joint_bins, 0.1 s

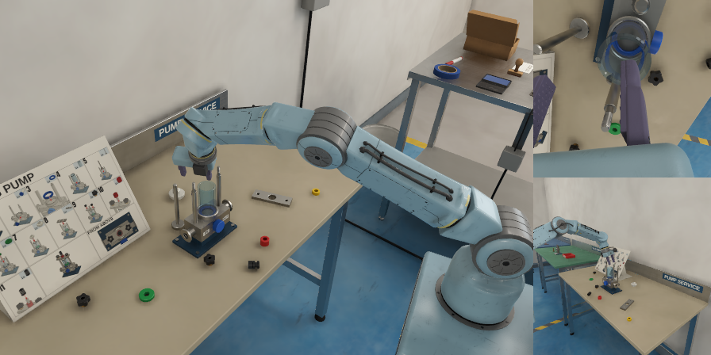R joints -12 61 -23 54 -19 72 -124, 761 -30 1002, 10 -33 -94, -97 -26 -1, 59. Torso joints 595. Base. Camera 220 840 1752, 32 -74 -59, -90 -42 5

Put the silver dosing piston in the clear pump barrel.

132 133 134 117 125 122 110 208 128 128 128 128
